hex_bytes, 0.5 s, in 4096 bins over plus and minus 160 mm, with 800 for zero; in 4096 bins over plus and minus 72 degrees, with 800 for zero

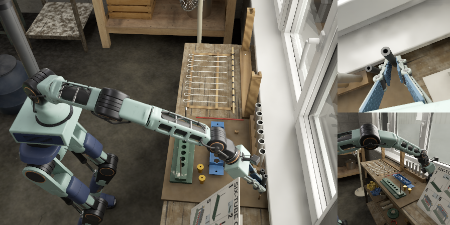R 286 1104 629, 60 79 -14, -24 0 -97, 15. Base. Camera 2017, -3 74 67, 100 4 0

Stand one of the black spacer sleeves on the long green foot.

7047C631F800800800F10800800800
